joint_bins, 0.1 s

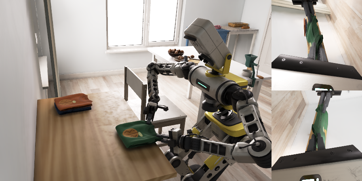R joints 64 67 -105 130 -57 -15 -161, 381 -76 15, 53 81 -26, 3 29 96, 7. L joints 69 64 -110 129 -57 -17 -159, 382 65 15, 52 -81 -26, -3 29 -96, 9. Torso joints 227. Base. Camera 859 933 710, -33 -85 -41, -94 35 3

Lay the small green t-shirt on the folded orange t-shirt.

137 127 123 128 140 130 125 11 136 127 125 128 139 131 126 14 128 128 128 128
